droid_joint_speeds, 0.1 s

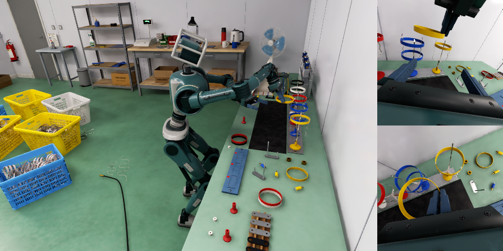R joints 107 19 -93 76 75 -94 79, 604 -121 283, 45 -24 -86, -43 -90 3, 4. L joints 71 36 -90 122 -14 -46 89, 496 -36 213, 76 -64 -9, -64 -77 2, 110. Torso joints 362. Base. Camera 195 -1552 887, -11 88 -47, 99 9 -6

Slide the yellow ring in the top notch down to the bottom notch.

[0.00, 0.00, 0.00, 0.01, 0.00, 0.00, 0.01, 1.00, 0.00, 0.00, 0.00, 0.01, 0.00, 0.00, 0.00, 0.00, 0.000, -0.035, -0.113, 0.00]
